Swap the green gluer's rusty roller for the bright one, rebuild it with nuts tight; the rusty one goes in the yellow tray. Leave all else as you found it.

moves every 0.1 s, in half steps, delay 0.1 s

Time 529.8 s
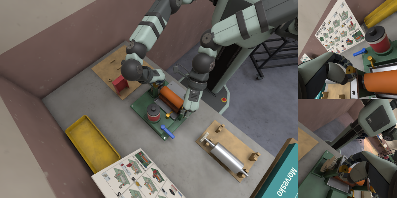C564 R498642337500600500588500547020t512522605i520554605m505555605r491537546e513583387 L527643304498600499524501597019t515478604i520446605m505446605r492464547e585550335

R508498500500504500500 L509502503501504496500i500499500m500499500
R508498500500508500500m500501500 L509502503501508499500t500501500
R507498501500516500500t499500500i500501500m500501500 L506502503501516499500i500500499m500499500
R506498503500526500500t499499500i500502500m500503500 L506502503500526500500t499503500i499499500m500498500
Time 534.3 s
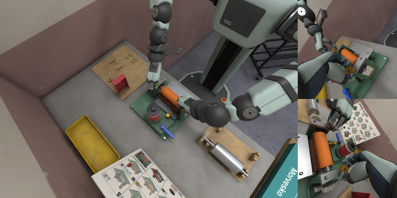C564 R499642337500600501494501400020t514523604i520555605m504555605r492534549e501559423 L528644305500600500571500430019t513477604i520447605m504444605r492466549e604559307

R500500503500388500500 L503498500500388500500
R501500501500388500500 L503498500500388500500
R503500503501388501500r499501499 L504498498500390500500i498508497r500499499
R503500503501386501500 L506500500500388500500
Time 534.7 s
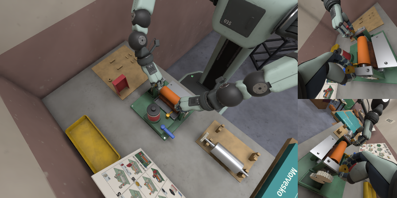C564 R499642337500600500571500429020t514523604i521555605m504555605r492535547e501565413 L528644305500600501600500506019t513476604i521446605m504443605r492465548e607550314

R504500501501388501500 L506500500500390500500
R506498503503388503500 L506500500500388497500t501486496i498510497m501511496r500499499
R507498501503388503500 L506502500500388497500
R508498500503390503500 L507502498499390499500
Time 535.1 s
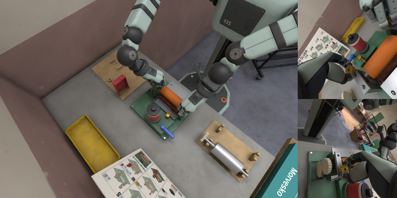C564 R499642337500600499600500505020t513523604i520554605m504555605r491536546e508577393 L527643305500600501564500577019t515476604i520445605m505443605r492464547e592547330

R510498501503426503500 L507500501500424500500
R510498501501470501500 L509500503500468500500t498485495m499509496
Rt498516495m501494498
hold
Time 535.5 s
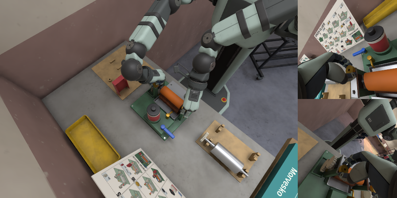C564 R499642337500600500588500547020t514522604i520554605m504554605r491536546e512583387 L527643305499600500525501597019t515476604i520446605m506444605r492464547e585549336

L504498501500500500500
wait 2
R508498500
L504498501500500500500
hold
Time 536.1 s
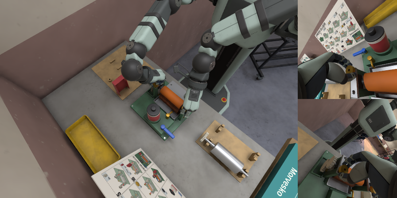C564 R499642337500600500588500547020t513522604i520554605m505555605r491536546e512583387 L527643305498600499524501597019t515477604i520446605m505444605r492464547e585549336

Lt497485495
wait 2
Rt499510498i499495499m500497499 L507500501501500499500t498491498i499505499m500505499
R508498500501502501500t500501500i500499500m500499500 L510502501503502497500t500499500i500501500m500501500
R508498500501506501500t500499500i500501500m500501500 L510502501501504496500t500501500i500499500m500499500
R508498500500510500500 L507502501501508496500
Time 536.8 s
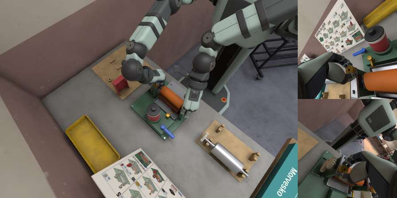C564 R499642337500600500588500547022t514520605i521554605m505555605r491536546e513583387 L527643305499600499525501597021t515477605i521445606m505443605r492464547e585549336

R506500500500518500500t499500500i500501500m500502500 L507502501501518499500t499501500i499500500m500499500
R504500501500532500500t499500500i500501500 L504500501501532499500i499500500m500499500
R503500503499564501500t499497500i500504500m500505500 L504500501501562499500t500505500i499497500m500496500
R500498503499596501500t500495499i500507500m500506500r500499504 L503500503501594499500t499507500i499493499m500494500r500501504
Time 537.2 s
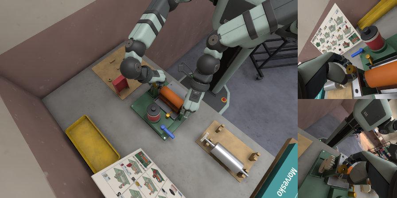C564 R499643336500600500596500529026t513518605i521556605m505557605r491536546e511581389 L528643304500600500543500590024t515479605i520442606m505442605r492464547e588548334

R500498503499610499500t500495499i499506500 L502498504500610500500t498506500i500493499m500496500
R500498503497614497500t500498500m500503500r500499504 L501496501500614500500t498503500r500500505
R499498501499612499500t500501500r500499505 L501498501501612501500t499500500i500499500r500501505
R499498501499612499500i500501500e480464580 L500498500500614503500i500501500
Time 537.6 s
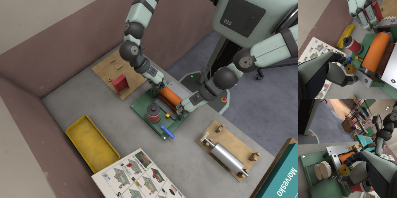C564 R499642337500600500587500450036t513514604i520562605m505563605r491535551e504568406 L528643305501600500595499533036t513485605i520435605m505437605r492465551e603547320

R499498501497612500500r501499504 L500498500500614503500r500501503
R499498501497610500500 L499498501500614500500i500501500
R499496501499612499500 L501498501500614500500
R499498501499610499500 L501500501499614501500
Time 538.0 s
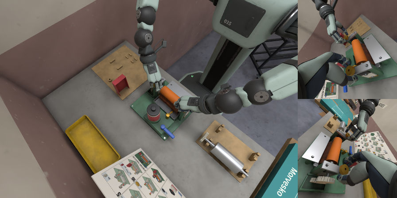C564 R499643337500600501521500402035t513515604i520563605m505563605r492534555e501560421 L528643305500600500587500451035t513485605i520436605m505437605r492466555e607555310

R500498500499610501500e530472468 L503500500499612501500
R501498499499610501500 L503500500500610500500
R503496497499612501500 L503500500500610500500
R503498497500610500500 L504502501499610499500
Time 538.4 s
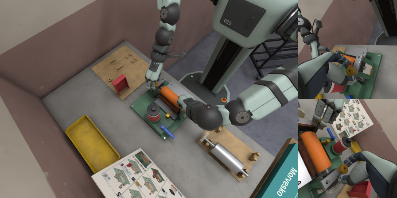C564 R499642337500600500442500419035t513515604i520563605m505563605r492534555e508553416 L528643305499600500521500402035t513485605i520437605m505437605r492466555e594568308

R504498498500610500500 L504500501499610499500
R504498501499604499500 L503500503499604499500e431576548
R504498501499566501500 L503498506499564499500
R504500501500524500500
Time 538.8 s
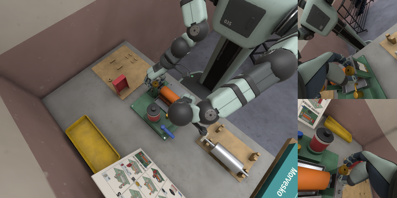C564 R499642337500600500402500481035t513515604i520563605m505563605r492534555e523554396 L528644304499600500447500415035t513485605i520437605m505437605r492466555e579586314

L503496506499502499500
R501500501500500500500
hold
R501500501t500501500i500498500m500499500 Lt500498500i500501500m500502500
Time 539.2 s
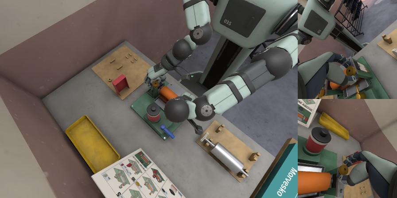C564 R499642337500600500401500486035t513515604i520563605m505563605r492534555e525555393 L528643305500600500444500417035t513485605i520437605m505437605r492466555e577587316

Rt500504500i500495500m500495500 Lt500495500i500505500m500505500
Lt500495500m500505500
Rt500504500i500495500m500495500 Lt500495500i500505500m500505500
Rt500503500i500495500m500495500 Lt499500500i500505500m500505500
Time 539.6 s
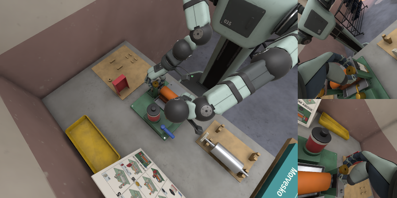C564 R499642337500600500401500486028t513518604i520559605m505559605r492534555e525555393 L528643305500600500444500417027t513481605i520441605m505442605r492466555e577587316

Rt500503500i500495500m500495500 Lt500501500i500505500m500505500
Rt500503500i500495500m500501500 Li500505500m500505500
Rt499500500i500499499m500499499 Li500505500m500500499
Rt500506499i499497499m500496499r500500499 Lt500495499i500501500m500502499
Rt500511498i499494498m500493498r500500497 Lt501488498i499504499m500505498r500500499
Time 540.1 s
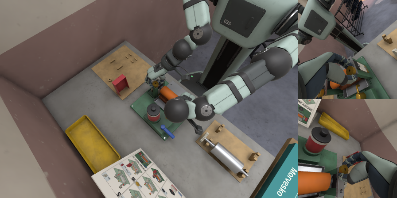C564 R499642337500600500401500486023t513520604i520555605m505557605r492534555e525555393 L528643305500600500444500417024t513482605i520446606m505445605r492466555e577587316

Lt501486497i499505498m500507498r500500497
Rt500511498i499493499m500493498 Li499506498
R501498501500498500500r500500498 L506498503500498500500t501487497i499507498m500508498
R501500501500484500500i499493498r500500498 L506498503500484500500m500508497r500500498
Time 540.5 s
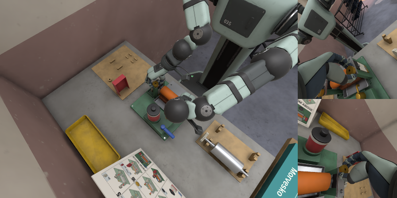C564 R499642337500600500401500486020t513522604i520554606m506555605r492534552e525555393 L528643305500600500445500417021t513480605i520446605m505446605r492466552e577587316

R502500504500464500500t500511497r500500498 L504498501500464500500r500500498
R502500504501432501500t501512497r500500498 L503498503500432500500t501486497r500500498
R500500503501404501500t501514496i499493498m499492497r500500498 L503498503500404500500t502484496i499507498m499509497r500500498
R502500504500392500500t501516495r500500498 L503498503500390500500t503483495i499508497m499510496r500500498
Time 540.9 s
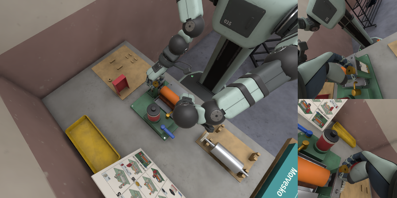C564 R499642337500600501419500442020t514522604i520553605m505555605r492534550e517552404 L528643305500600500488500401020t511480605i520447605m506446606r492466550e586578310

R500500506500388500500i499492498r500501498e423520595 L503498503501386501500t504482495r500499498
R499500504500388500500m500492497 L501498501501388501500r500499498
R497500503500388500500i498491497 L503496500500388500500
R499500501500388500500 L503496500500388500500
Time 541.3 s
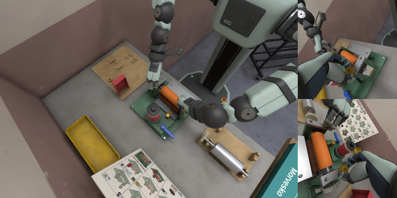C564 R499642337500600501489501401019t514522604i520554605m505555605r492535548e504556421 L528643305500600500566500425019t512479604i520448605m505446606r492465548e601561307

R500500503499388501500t499515495r499501499 L504498498500388500500
R500500503499388501500 L504498498500388500500m499512495r500499499
R500502503501388501500 L504498498500386500500
R501500501501386501500 L506498500500386500500
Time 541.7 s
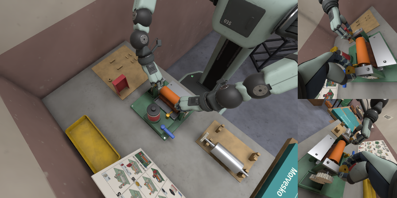C564 R499642337500600500558500418020t514522604i520554605m505555605r491535547e501561419 L527643305500600500599500488019t512478604i520447605m505445606r492464547e608553310

R501500501501386501500 L506500500500388500500e458474554
R503500500501386501500 L507500498500388500500
R504500501501388501500 L508500500501388499500
R506500500501388501500 L508502500500386497500t501486496i498510497
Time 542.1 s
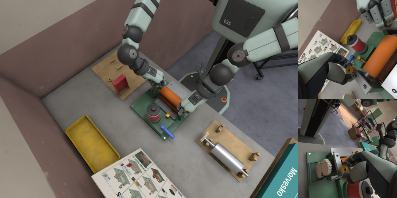C564 R499642337501600500600499499020t514522604i520553605m505554605r491536547e507575397 L527643305500600501568500573019t514477604i520446605m504445606r492464547e596547326

R507498498501396501500t498516496i499492498r500501500 L507502501499396499500
R508498500501434501500e533548449 L509502503499434499500
R510498498500474503500 L509502503500474500500
hold
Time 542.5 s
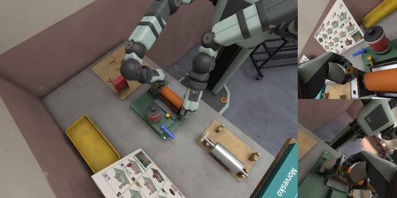C564 R498642337501600500589499546020t514522604i520554605m505554605r491536547e512583387 L527643305500600500525500597019t515477604i520446605m504446606r492464547e586550335

Lt499485496
R506498503 L504498501500500500500
hold
hold
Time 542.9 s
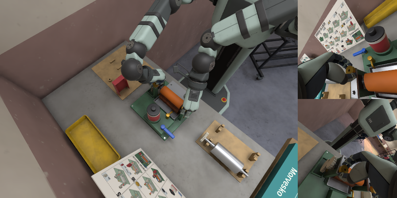C564 R499642337500600500588500547020t514521604i520553605m505554605r491536547e512582387 L527643304499600500524500597019t514478605i520446605m504446606r492464547e585550335

hold
R506498503 L504498501500500500500t498485495i499509497
hold
Rt498517495i499493498
L504498501
Rt498516495i499494498m500494498 Lt498485496
R507498501t499508498i499497499m500497499 L506500503t499493498i499504499m500505498
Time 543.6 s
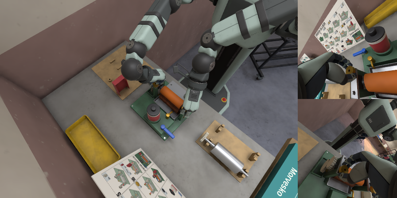C564 R499642337500600500588500547020t513521604i520553605m505554605r491536547e512582387 L527643304499600500524500597019t514478604i520447605m504446605r492464547e585550335

R508500497500502500500t501500500i499500500m500499500 L509500503500502497500t501500500i500499500m500500501
R508500497500504500500t501500500i500501500m500501500 L510502504500504497500t500501500m500499500
R508498500500506500500t500499500i500501500 L509502503501506499500
R507498501500514500500i500501500m500501500 L507502501501514499500t499501500i500501500m500500499
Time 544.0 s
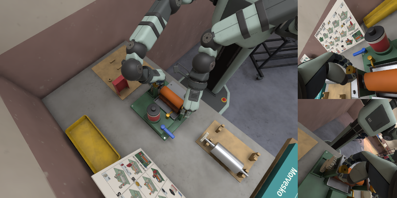C564 R499642337500600500589500546022t514519605i520554606m505555605r491536547e513583387 L527643305499600500525501597022t515479604i521444605m504444606r492464547e585550335

R504498501500522500500t499499500i500502500m500502500 L506500503500524500500t499502500i499500500m500499500
R503500503500550500500t499496500i500506500m500506500r500500501 L506500503500550500500t499505500i499495500m500494500r500500501
R502500504500584500500t498494500i500508500m500507500r500499504 L503500503500584500500t499506500i499493499m500493499r500501504
R500498503497604500500t499496500r500498505 L503498503500604500500t499503500i499493499m501494499
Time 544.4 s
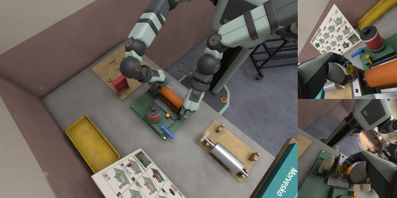C564 R499642337500600500598500518030t513516605i520558605m505559605r491536547e508576394 L528644305500600500553500585029t514483604i520440606m504441606r492464547e594547328

R499498501497612500500t499500500m500503500r500498506 L501496501500610500500i500496500r500501504
R499498501499612499500t500502500 L501496501499612501500i500499500m501499500r500501504
R499498501499610499500r500499503 L501496499500612503500i500501500r500501504
R499498501497610500500e483470577 L501496499501610501500i500502500r500501504
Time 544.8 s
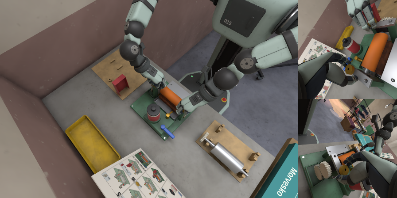C564 R499642337500600501586500448036t513514605i520563606m505563605r491534553e503566409 L528643305501600500596499529036t513485604i520435605m505437605r492465552e605548317

R499498501497612500500 L500498500500612500500
R499498501499610499500 L501498501499612501500
R499496501499610499500 L503500500499612501500
R500496500499612501500 L503500500500612500500
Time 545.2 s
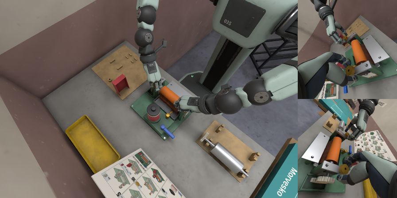C564 R499642337501600501519501402035t513515605i520563606m505563605r491534555e501559422 L528643305500600500586500449035t513485604i520437605m505437605r492466556e606556308

R501498499499612501500 L503500500500612500500
R504498498497610500500 L503500500500610500500
R504498498499610501500 L503502503499610499500
R503498500500610500500r500500501 L503500503499610499500
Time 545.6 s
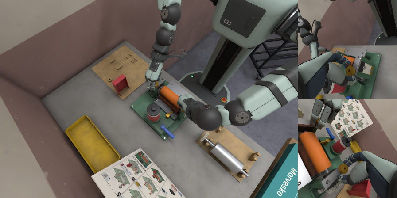C564 R499642337501600500440500420035t513515605i520563606m505563605r491534555e510552413 L528643305499600500519500402035t513485604i520437605m505437605r492466556e592571308

R501498499500610500500 L503500503499608499500e427584544
R503500500500584500500 L503498503499580499500
R506500500500540500500 L503496506500536497500
R506500503500510500500 L504498504499508499500
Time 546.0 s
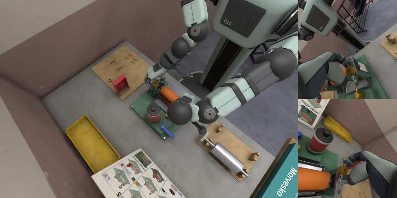C564 R498642337500600500402500482035t513515605i520563606m505563605r491533556e524554394 L528643305499600500447500415035t513485604i520437605m505437605r492466556e578586315

L504498504
hold
Rt500501500i500499500 L503498503
Rt500504500i500495500m500496500 Lt500496500i500503500m500503500
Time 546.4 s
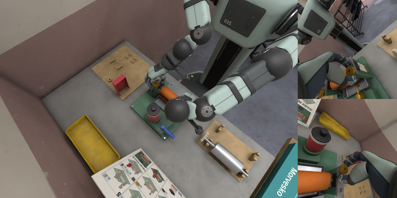C564 R499642337500600500401500486035t513515605i520563606m505563605r491534556e525555393 L528643305500600500444500417035t513485604i520437605m505437605r492466556e577587316

Rt500506500i500494500m500495500 Lt500495500i500505500m500505500
R500498503i500494500m500495500
Rt500505500i500494500m500495500 Lt499496500i500505500m500505500
Rt500505500i500494500m500495500 Lt499496500i500505500m500505500
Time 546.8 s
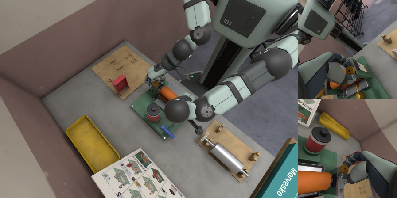C564 R499642337500600500401500486025t513521605i520557606m505558605r491534556e525555393 L528643305500600500444500417026t513481604i520442605m505441605r492466556e577587316

Rt500501500i500498500m500499500 Lt500501500i500505500m500505500
Rt500507498i499496498m500497498r500500499 Li500505500m500499500
Rt501514496i498493497m500494497r501500497 Lt500495499i500501499m500502499
Rt501518495i498490497m499492497 Lt500488497i499503498m500504498r500500498
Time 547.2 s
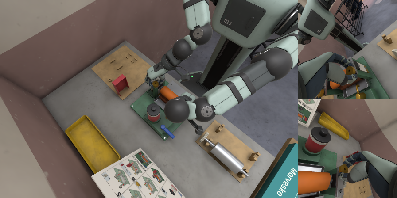C564 R499642337500600500401500486022t513522605i520556606m505557605r491534555e525555393 L528643305500600500444500417024t513481605i520446606m505443605r492466556e577587316

Rt501516495 Li499504499
R501498501500490500500t502516495m500492497r500500498 L504498504500490500500t501491498r500500497
R500498503500474500500r500500498 L504498504500474500500t501491498i499505499m500505498
R500498503500446500500t502516495r500500498e461490545 L504498504500446500500t501489497i499505498m499506498r500500498
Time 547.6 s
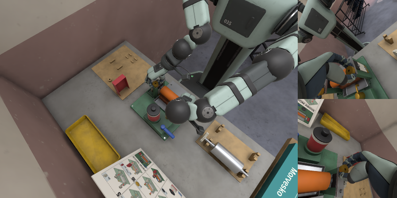C564 R499642337500600501402500480020t513523604i520555605m505556605r492534552e524554394 L528643305500600500449500414021t512479604i520446605m506444605r492466553e578586316

R500498503500414500500r500500498 L502498504500414500500r500500498
R500498503500394500500 L502496504500394500500t502487497r500500498
R500498503500390500500t500517495r500500498 L502496504501388501500t502486497i499506499m500507498r500500498
R500500503500388500500 L503496503501388501500t502484496i499507498m500508497r500500498e576426480
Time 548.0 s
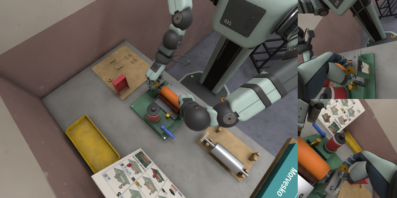C564 R499642337500600501434501425020t514523604i520555605m505556605r492534550e514552408 L528643305500600500512500401020t512478604i519446605m505444605r492466551e588575309

R500500503500388500500e442538566 L501496501501388501500r500500498
R500500503499388501500r500501499 L501496501500388500500m500509497r500499498
R500500503500388500500 L503496500500388500500
R500500503500388500500 L503498500500388500500
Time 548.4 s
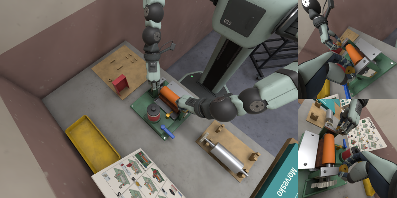C564 R499642337500600500512500401020t514523604i520555605m505556605r492534548e502558422 L528643305501600500582500443020t512477604i519446605m505444605r492466548e604560307

R501500501501388501500 L504498498500390500500
R503500503501388501500t498516495r499501499 L506498500500390500500i499508498r500499499e494466533
R503500503503386500500 L506500500500388500500
R504500501503388500500 L506500500500388500500
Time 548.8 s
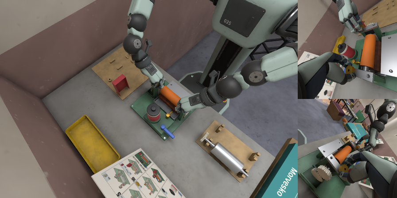C564 R499642337500600499581500442020t514523604i520555605m505556605r492535548e502564413 L528643305500600501598500522019t513476604i520445605m505443606r492465547e608550312

R506500503501388501500 L506500500501388499500
R507500501503388503500 L506502500500388497500
R508498500503388503500 L507502498500388497500
R510498501503416503500 L507502501499416499500
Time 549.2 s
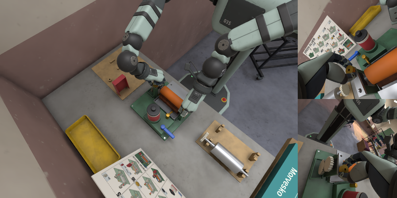C564 R499642337500600499598500521020t513523604i520555605m505556605r491535547e508576394 L527643305500600500550500587019t514476604i520445605m505443605r492464547e594547328

R510498501503460503500 L509502503499460499500
hold
L509502503501498499500t498486496
R510498501 L504498501500500500500
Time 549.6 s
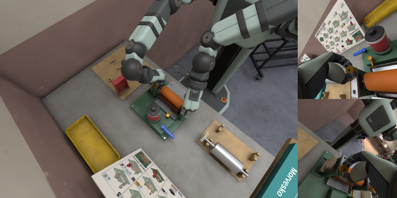C564 R498642337500600500588500547020t513523604i520554605m506556605r491535547e512583387 L527643305499600499524501597019t515477604i520445605m505444605r492464547e585550335

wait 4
L504498501500500500500
Lt497486496m500509496
hold
hold
Rt499511497i499495499m500496499 L507500501501500499500t498491498i499505499m500506498
R510498501500502500500t500503500i500499500m500499500 L510502501503502497500t500498500i500501500m500501500
R508498500500506500500t500499500i500501500m500501500 L510502501503504497500t500501500i500499500m500499500
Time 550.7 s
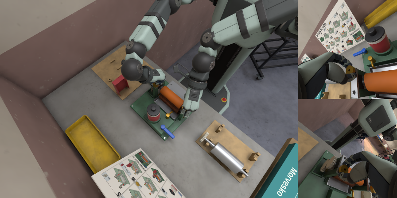C564 R499642337500600500588500547021t513522605i520554605m506555605r491535547e512583387 L527643305499600499524501597020t514477605i520445606m506444605r492464547e585550335

R508500500500510500500 L507502501503508497500
R508500500501518501500i500501500m500501500 L507502501501518499500t499501500i499500500m500499500
R506498500501530501500t499500500i500501500m500502500 L506502500501532499500i499500500
R503500503500564500500t499498500i500504500m500504500 L504500501501564499500t499504500i499497500m500496500
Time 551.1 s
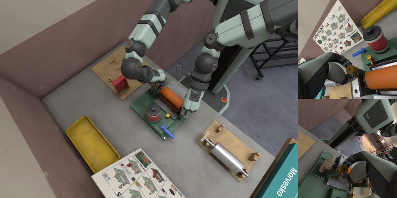C564 R499642337500600500593500537025t513519605i520556605m506557605r491535547e512582388 L528643304499600500534500594024t515479605i520443606m506442605r492464547e587549333

R502500504499596499500t499495499i500507500m500506500r500499503 L503500503500594500500t499507500i500493499m500494500r500501503
R500498503499610499500r500498505 L503498503500610500500t498506500i500493499r500501504
R500496503499612499500r501498505 L502498504500614500500t499503500i500496500r500500505
R499496501499610499500t500499500r501500505 L500498503499612501500t499500500i500499500r500501505
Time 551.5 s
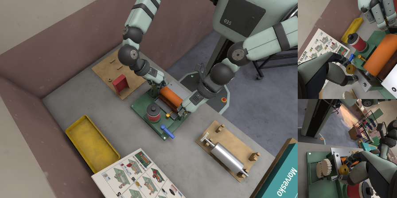C564 R499642337500600501595500469035t512515604i520562606m506562605r491534551e505571401 L528643305501600500586499551036t513485605i520436605m506437605r492465550e600546322

R499498501499612499500t500501501e480462580 L500498500499614501500i500501500r500501504
R499498501497612500500 L500498500500614500500r500501503
R499498501497612500500r500500501 L500498500500614500500
R500498500497610500500 L501498501501614501500
